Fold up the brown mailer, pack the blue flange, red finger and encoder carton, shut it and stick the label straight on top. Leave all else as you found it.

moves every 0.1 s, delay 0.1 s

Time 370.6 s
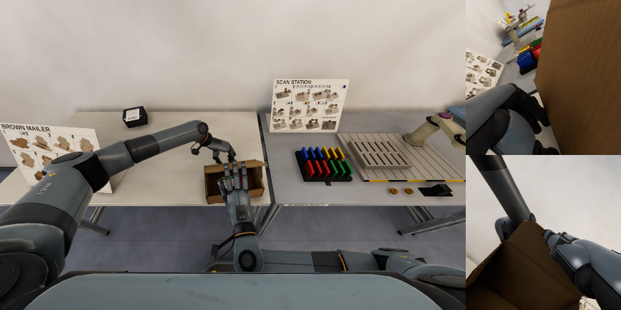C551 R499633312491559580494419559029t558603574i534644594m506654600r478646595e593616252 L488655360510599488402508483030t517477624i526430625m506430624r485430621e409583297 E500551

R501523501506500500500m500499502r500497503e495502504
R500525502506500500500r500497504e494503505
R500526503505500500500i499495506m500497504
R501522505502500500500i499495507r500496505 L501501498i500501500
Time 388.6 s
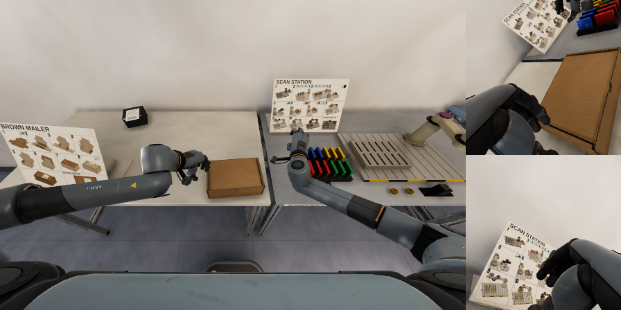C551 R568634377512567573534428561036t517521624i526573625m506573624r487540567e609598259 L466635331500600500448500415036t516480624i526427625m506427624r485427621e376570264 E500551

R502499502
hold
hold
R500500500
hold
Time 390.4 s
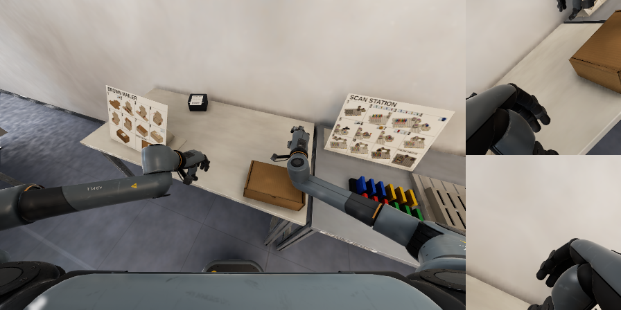C551 R569634379512567574534428560036t517521624i526573625m506573624r487540567e608599261 L466635331500600500450500413036t516480624i526427625m506427624r485427621e376571264 E500551

B500500579
B500500575
B500500571
B500500565
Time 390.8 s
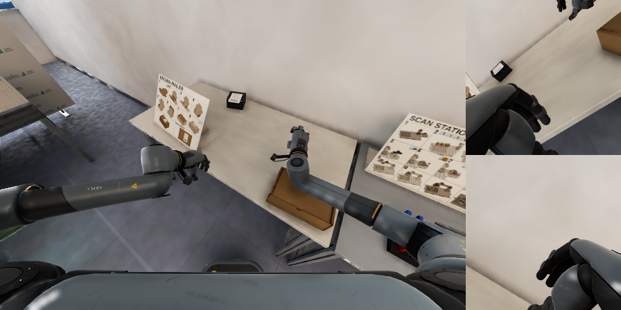C551 R569634379513567573535428560036t517521624i526573625m506573625r487540567e608599261 L466635331500600500450500413036t516480624i526427625m506427624r485427621e377571264 E500551

R501499499 B500500558
B500500549
R502500500 B500500540
L501500500 B500500530
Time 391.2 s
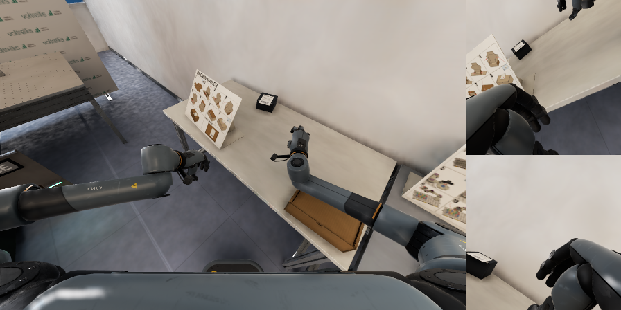C551 R569634379513567573535428560036t517521624i526573625m506573624r487540567e608599261 L466635331500600500450500413036t516480624i526427625m506427624r485427621e377571264 E500551

B500500520
R501500499 B500500510
R502500499 L501500500 B504500502
B513500499
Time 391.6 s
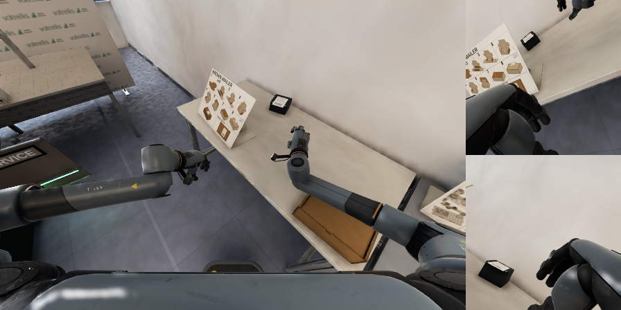C551 R569634379513567573535428560036t517521624i526573625m506573624r487540567e608599261 L466635331500600500450500413036t516480624i526427625m506427624r485427621e377571264 E500551

B524500499
B535500500
B545500500
B553500500
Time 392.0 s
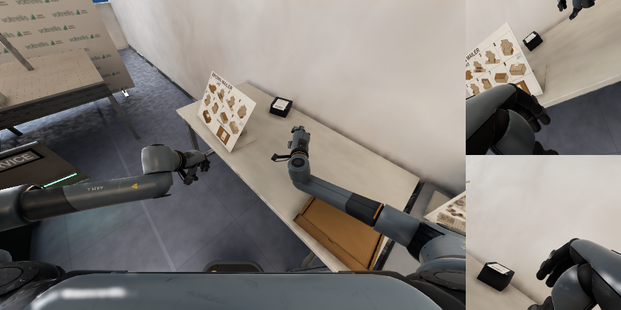C551 R569633379513566574535427559036t517521624i526573625m506573625r487540567e608599262 L466635332500600500450501413036t516480624i526427625m506427624r485427621e376571266 E500551

L500500502500501500500 B559500500
L501500501 B563500500
B565500500
B565500500
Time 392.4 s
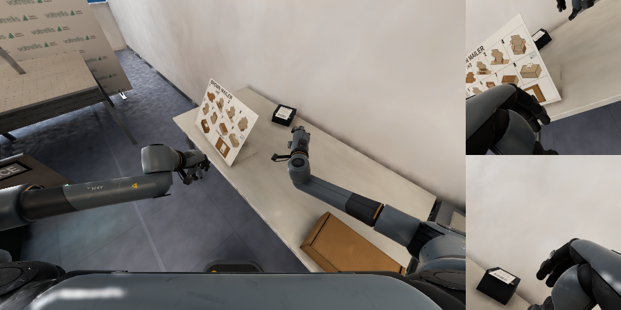C551 R569634379513567574535428560036t517521624i526573625m506573624r487540567e608599261 L466635332500600500449501414036t516480624i526427625m506427624r485427621e376571265 E500551

B562500500
B558500500
B551500500
B543500500
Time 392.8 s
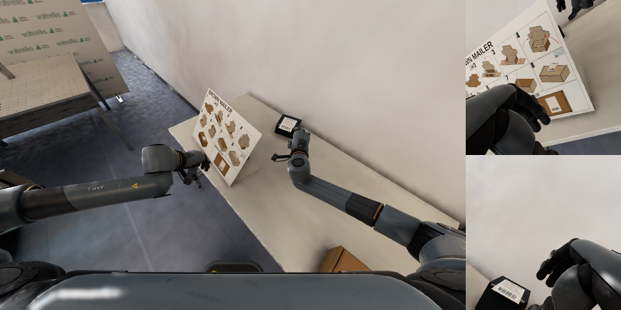C551 R569634378513567573535428560036t517521624i526573625m506573625r487540567e608599260 L466635331500600500449500414036t516480624i526427625m506427624r485427621e377571264 E500551

B533500500
B523500500
B511500500
hold
